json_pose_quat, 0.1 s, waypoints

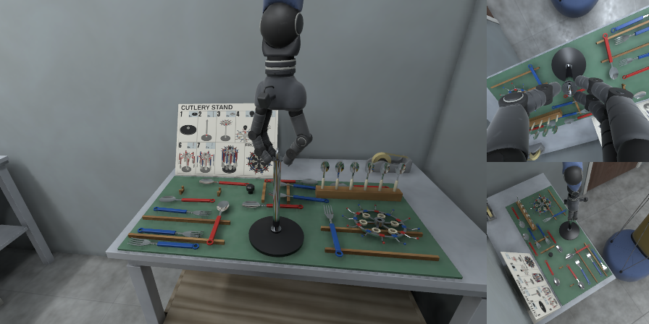R 606 -310 258, 0 0 -100, 43 90 0, 23, tips 0 -24 176, 15 22 179, -15 22 178. Base. Camera 76 -320 504, 88 16 -44, 15 -99 -5
{"arm": {"position": [0.606, -0.310, 0.258], "rotation": [0.002, -0.218, -0.976, 0.001], "gripper": 0.023, "thumb": [0.000, -0.024, 0.176], "index": [0.015, 0.022, 0.179], "middle": [-0.015, 0.022, 0.178]}, "base": [0.000, 0.000, 0.000]}

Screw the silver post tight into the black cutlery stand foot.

{"arm": {"position": [0.607, -0.311, 0.259], "rotation": [0.002, -0.011, -1.000, 0.001], "index": [0.015, 0.020, 0.178]}, "base": [0.000, 0.001, 0.000]}
